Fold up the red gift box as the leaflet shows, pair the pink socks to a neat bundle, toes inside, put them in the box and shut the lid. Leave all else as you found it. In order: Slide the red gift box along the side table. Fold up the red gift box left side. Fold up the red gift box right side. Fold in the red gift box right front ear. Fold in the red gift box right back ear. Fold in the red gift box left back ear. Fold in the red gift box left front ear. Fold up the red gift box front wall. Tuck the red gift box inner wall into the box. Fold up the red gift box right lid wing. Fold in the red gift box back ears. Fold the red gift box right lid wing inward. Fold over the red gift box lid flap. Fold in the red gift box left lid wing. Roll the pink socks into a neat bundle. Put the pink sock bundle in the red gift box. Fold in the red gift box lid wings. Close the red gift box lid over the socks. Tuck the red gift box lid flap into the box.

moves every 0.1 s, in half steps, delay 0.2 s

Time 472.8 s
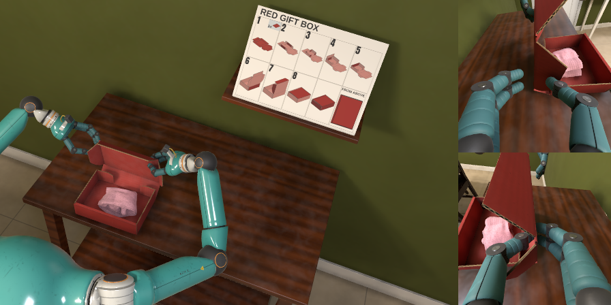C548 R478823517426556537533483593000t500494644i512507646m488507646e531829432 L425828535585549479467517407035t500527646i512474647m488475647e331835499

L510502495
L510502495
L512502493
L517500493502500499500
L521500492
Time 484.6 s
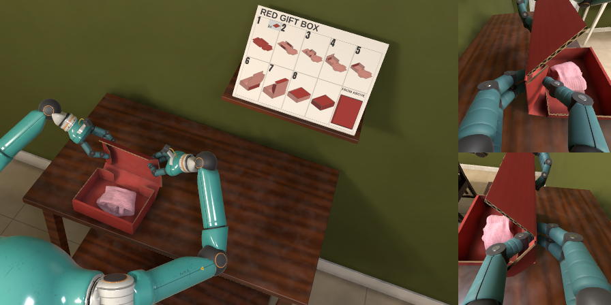C548 R478823518426556537534483593000t500494644i512508646m488507646e531829432 L440827531583549475465512407021t500522646i512483647m488483647e342834502

Lt500483494i500509496m500510496
L501500502t500472487i500517492m500518492
Lt500468483i500522489m500523489
Lt500477488i500519491
L499498502t500482491i500517493m500517492
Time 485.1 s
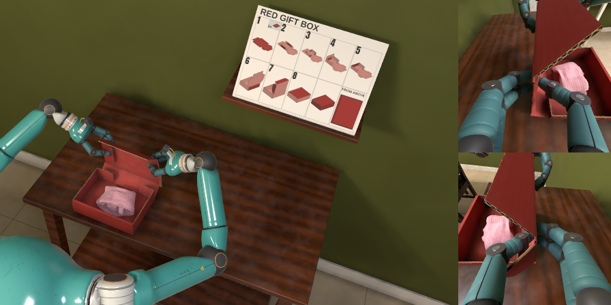C548 R478823518426556537534483593000t500494644i512508646m488507646e531829432 L441827531583549475465512407002t500511642i512491644m488491644e342834502

Lt500488495i500512496m500513495
Li500512495
Lt500487494
Lt500485493i500513494m500513494
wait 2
R501500502 L501500504
R504500507 L502500509
R504500514 L504500514
R507502519i500475486m500478488 L505500518t500484493i500514494m500515493
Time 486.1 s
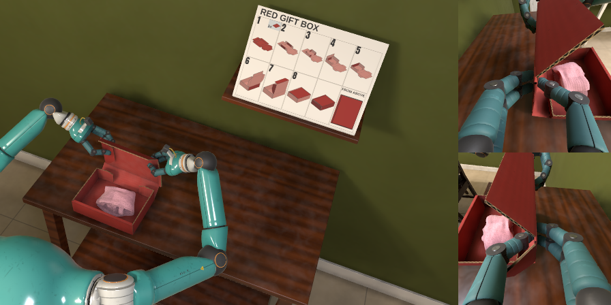C548 R478823518426556537534483593000t500494644i512508646m488507646e531829433 L441827532583549475465512407002t500511643i512492645m488492645e343834502

R508502521 L506500521t500485493m500514493
R508502521 L508500523
R508500521 L508500523t500484493
R508500521 L508500521
R507500517 L505498518
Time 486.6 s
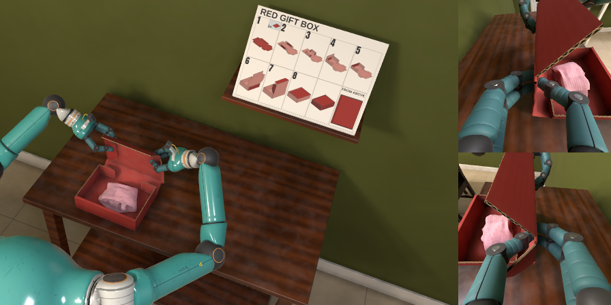C548 R480823523426556537534483593000t500494644i512508646m488507646e529827436 L442827537583549475465512407002t500511643i512492645m488492645e347832504

R506500514 L504498514
L502500509
R501500502 L501500504
Lt500484492i500515493m500515493
Li500514493m500514493
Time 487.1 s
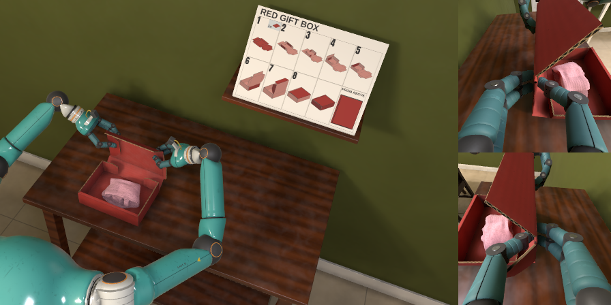C548 R481823527426556537534483593000t500494644i512508646m488507646e527826439 L444827541583549475465512407002t500511644i512492645m488492645e350829505

Rt500526484i500477488m500480490
Rt500512494i500489495m500491496
Rt500499500i500501500m500501500
Rt500498500i500502500m500502500
Rt500497500i500503500m500503500
Rt500497500i500503500m500503500
Rt500490500i500509500m500509500
Rt500484500i500515500m500515500
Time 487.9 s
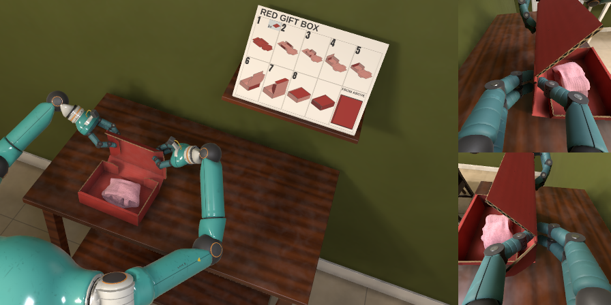C548 R481823527426556537534483593003t500490645i512511647m488510646e527826439 L444827541583549475465512407002t500511643i512492645m488492645e350829505

Rt500485500m500514500
hold
hold
hold
hold
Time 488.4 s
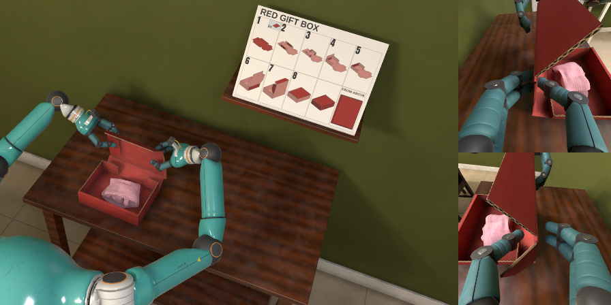C548 R481823527426556537534483593034t500474645i512525647m488525647e527826439 L444827541583549475465512407002t500511643i512492645m488492645e350829505

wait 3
Lt500485493
R503496497498500499500
R508492494496502501500
R516484490493502504500
R521480485491502503500
R524478484493502504500
R524478484
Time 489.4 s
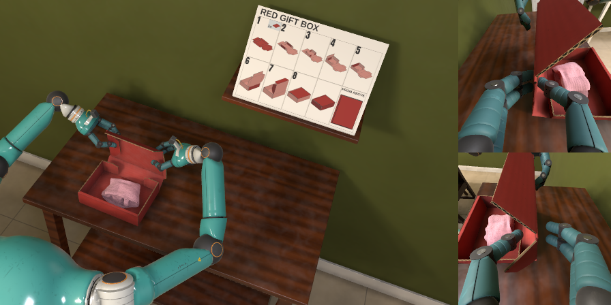C548 R484821525426557536535487593036t500473645i512526647m488526647e528824439 L444827541583549475465512407002t500511643i512492645m488492645e350829505

R526480485499500502500
R528482483501500502500
R530492484501500502500
R534498485501500502500
R533506487501498504500
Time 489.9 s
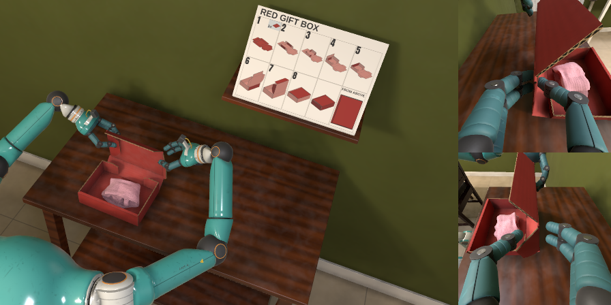C548 R490816521425556535536490593036t500473645i512526647m488526647e531822436 L444827541583549475465512407002t500511643i512492645m488492645e350829505

R534510491503498505500
R526518495503500505500
R517528499501500504500
R510536503501500504500
R503536503501500504500 Li500515492
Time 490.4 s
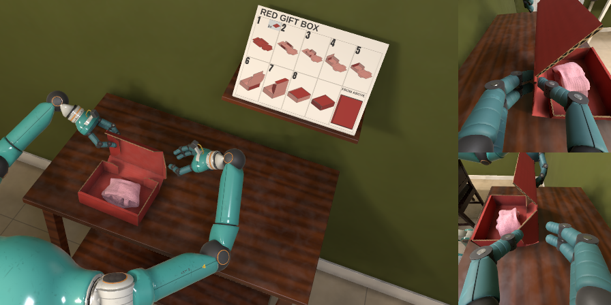C548 R498817518423552536536489593036t500473645i512526647m488526647e533823433 L444827541583549475465512407002t500511643i512492645m488492645e350829505

R497530503
R494522505
R495514503
hold
hold
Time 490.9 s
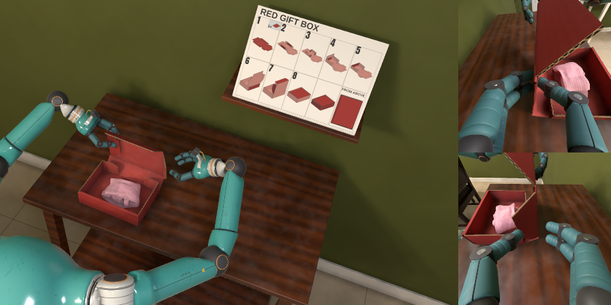C548 R499825519421550536536490593036t500473645i512526647m488526647e532828431 L444827541583549475465512407002t500511643i512493645m488492645e350829505

hold
R493500504
R486502504
R486502504
R491500502
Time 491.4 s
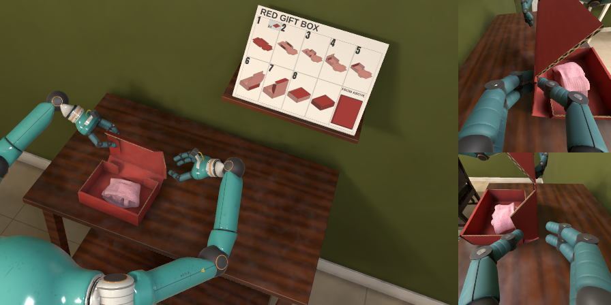C548 R497826520421550536536490593036t500473645i512526647m488526647e532829431 L444827541583549475465512407002t500511643i512493645m488492645e350829505

R492498500t500500501
R492500500
R492502500
R494502500t500499500
R494500500t500499500
